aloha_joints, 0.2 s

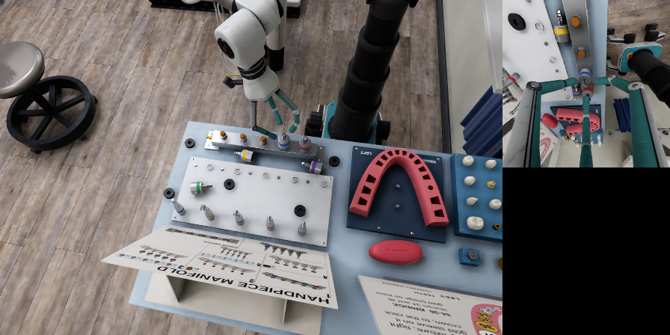R joints 22 68 -38 134 73 -78 -91, 414 -236 99, 7 31 -95, -82 56 12, 40, tips 0 -26 200, 23 13 199, -23 13 199. Torso joints 491. Base. Camera 905 -146 868, -42 -17 -89, -22 97 -8
[0.390, 1.187, -0.660, 2.333, 1.273, -1.354, -1.588, 0.23, 0.000, -0.026, 0.200, 0.023, 0.013, 0.199, -0.023, 0.013, 0.199, 0.491, 0.000, 0.000, 0.000]

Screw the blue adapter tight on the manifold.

[0.515, 1.103, -0.778, 2.331, 1.197, -1.516, -2.032, 0.22, 0.000, -0.026, 0.200, 0.023, 0.013, 0.199, -0.022, 0.013, 0.200, 0.491, 0.000, 0.000, 0.000]
